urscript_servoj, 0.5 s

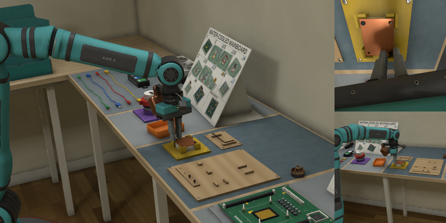R joints -39 5 104 0 71 -122, 550 401 36, 0 0 -100, -31 -95 0, 13. Camera 1596 -920 763, -59 73 -35, 79 60 -8
servoj([-0.6866, 0.0874, 1.8193, -0.0018, 1.2318, -2.1341])
rq_move(224)

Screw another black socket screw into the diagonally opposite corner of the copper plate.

servoj([-0.6852, 0.0878, 1.8202, 0.0002, 1.2310, -2.8839])
rq_move(225)
